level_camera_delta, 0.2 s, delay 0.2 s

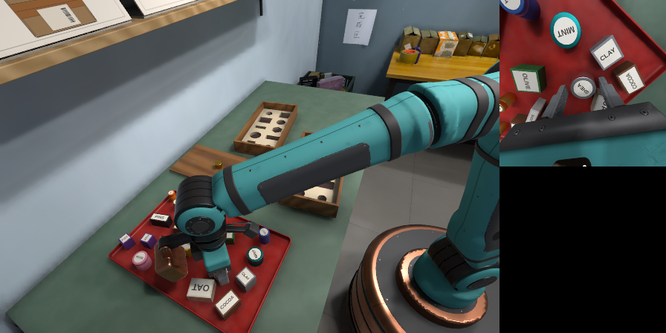R -109 552 277, 0 100 0, 31 0 -95, 58. Base. Camera 584, -5 66 75, 100 7 0

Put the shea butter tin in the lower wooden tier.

R500498499500500500474 B500500500
